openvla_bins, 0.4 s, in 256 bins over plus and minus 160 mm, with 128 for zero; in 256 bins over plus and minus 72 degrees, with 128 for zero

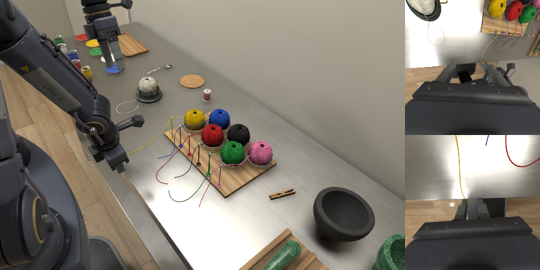R -236 82 769, -3 56 83, 59 67 -44, 24. L -245 -198 771, 18 88 44, 58 26 -77, 80. Camera 609, 3 -73 -68

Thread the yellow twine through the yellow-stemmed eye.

113 126 104 128 121 133 56 128 128 128 128 128 128 185
